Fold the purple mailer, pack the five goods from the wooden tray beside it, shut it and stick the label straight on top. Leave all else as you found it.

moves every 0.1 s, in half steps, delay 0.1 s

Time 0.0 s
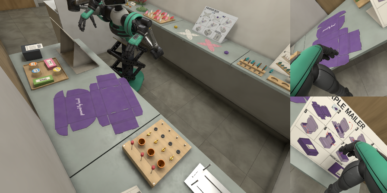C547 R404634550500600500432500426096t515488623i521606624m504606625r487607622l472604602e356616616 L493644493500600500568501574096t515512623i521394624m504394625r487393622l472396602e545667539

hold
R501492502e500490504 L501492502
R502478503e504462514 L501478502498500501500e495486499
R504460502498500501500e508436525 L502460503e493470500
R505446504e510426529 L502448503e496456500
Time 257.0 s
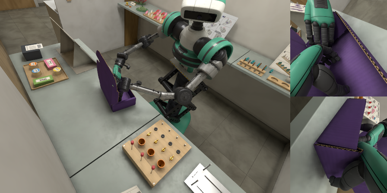C547 R458682443431561462548499412042t515517624i521573625m504576625r488577622l473579609e516654555 L474684417488599495549501413066t513496624i520415625m504414625r487412622l473412610e570649396

R495526496
hold
hold
Ri500500501
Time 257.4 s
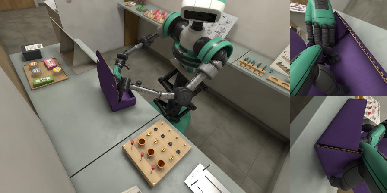C547 R458682442431561461548500412044t515517624i521576625m504576625r488577622l473579609e516655555 L474684417488599495549501413066t513496624i520415625m504414625r487412622l473412610e570649396

Rt500500501
R494524497i500498500m500497500r500497500l500496500
R493516500i500494500m500496500r500495500l500494500
R492508502m500496501r500495500
R490500503i500498500m500496500r500495500l500495500
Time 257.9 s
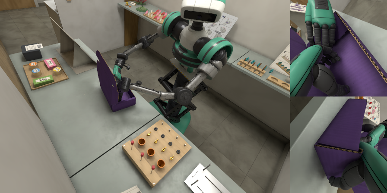C547 R458682443431561461548500413043t515516625i521575625m504574625r488574622l472575609e516655555 L474684417488599495549501413066t513496624i520415625m504414625r487412622l473412610e570649396

R492496502i500502500m500495500r500495500l500495500
R492498502m500495500r500495500l500495500
R493502504t500500499m500495500r500495500l500495500
R493504504m500495500r500495500l500495500
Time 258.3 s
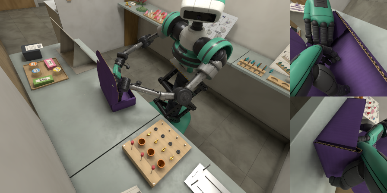C547 R457681444430559461548500413039t515517625i521575626m504567625r488567622l472568609e516654557 L474684417488599495549501413067t514496624i520416625m504414625r487412622l473412610e570649396

R493504504t500504500i500498500m500499500r500499500l500499500 L501528497
R491504505t500510499i500495499m500498499
R492504507t501516497i500492498m500497498r500501500
Rt501516497i500491498m500495498
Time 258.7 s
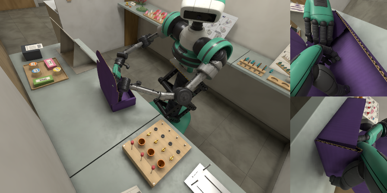C547 R457681444429559461548500413035t515521624i521574626m504567626r488565622l472566609e516654557 L474684417488599495549501413066t514496624i521415625m504414625r487412622l473412610e570649396

Rt501510498
Rt501509498i500492499m500494499r500498500l500498500
Rt500509498i499492499m500494499r500497500l500497500
Rt500509498m500494499r500497500
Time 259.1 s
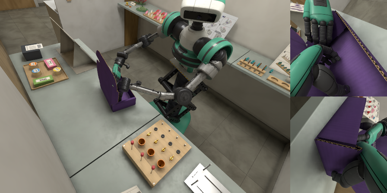C547 R457680445429559462548500412021t516530623i521569625m504564625r488565622l472566609e517654557 L474684417488599495549501413066t514496624i521415625m504414625r487412622l473412610e570649396

Rt501510497r500497500l500497500
Rt501511497i500495499m500494498r500497500l500497500
Rr500497500
Rt501511497i500495499
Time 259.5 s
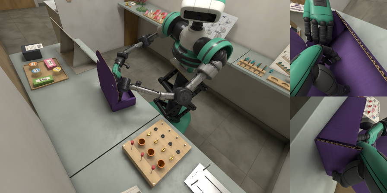C547 R457681445429559462547500412017t515531623i521565624m504562625r488561622l472562609e517654557 L474684417488599495549501413066t514496624i521415625m504414625r487412622l473412610e570649396

Rt501512497
Rm500494499r500499500l500499500
hold
Rt501512496i500495499m500494498r500498500l500498500
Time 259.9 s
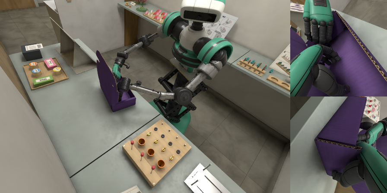C547 R457680445429559462547501412015t515532623i521564624m504561625r488559622l472561609e517654557 L474684417488599495549501413066t514496624i521415625m504414625r487412622l473412610e570649396

Rt501513496m500494497
hold
Rm500494498r500498499
hold
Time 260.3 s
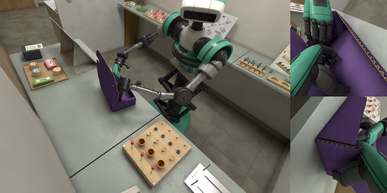C547 R457681445429559463547501412013t515532623i521562624m504559625r488558622l472559609e517654557 L474684417488599495549501413066t514496624i521415625m504414625r487412622l473412610e570649396

Rt501515495r500497499
R494508501t502525490i500491498m501492497r500497499
Rt504533485i499487496m501489495r500496498
R496512500498496501500r501495498
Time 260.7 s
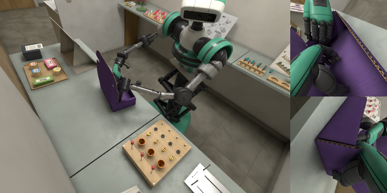C547 R457681445429559463547501412011t515533623i521560624m504558625r487557622l472559609e517654557 L474684417488599495549501413066t514496624i521415625m504414625r487412622l473412610e570649396

R497514499499494503500t504533484i500491497m501489496l501497500
R497518499500494504500
R497520499500494504500m500489495
R497524499l500499500
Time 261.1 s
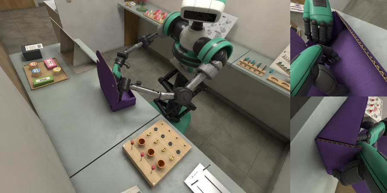C547 R456681445428559465546503411006t515536623i521556624m505556625r488556621l473557609e516654557 L474684417488599495549501413066t514496624i520415625m504414625r487412622l473412610e570649396

R496526498501494502500
Ri499487494
R497526499499494503500t505532484
hold
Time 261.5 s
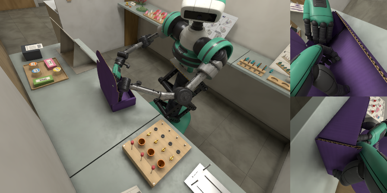C547 R456681445428560465546505412005t515535623i521556624m503556625r488556621l473556609e516654556 L474684417488599495549501413066t514496624i520415625m504414625r487412622l473412610e570649396

hold
Rt504530486i499489495m502491496r500497499
R496528498t503524490i499493497m501493497r500498499
R496530498500496504500t503520492i499495498m501494497
R496530498504496507500t502517494i499496499m500495498
